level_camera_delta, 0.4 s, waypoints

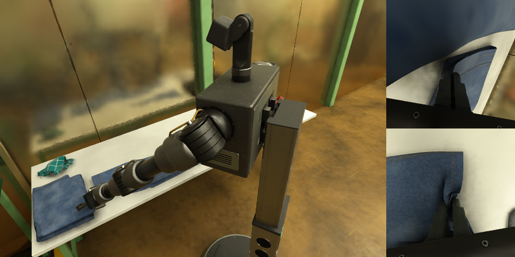R 264 944 1365, -29 90 32, 84 8 53, 8. L -571 934 844, -28 67 69, -25 -74 62, 3. Base. Camera 964, -4 54 84, 100 7 0

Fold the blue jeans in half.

R501501500500500500499 L499500499500500500515 B500500500
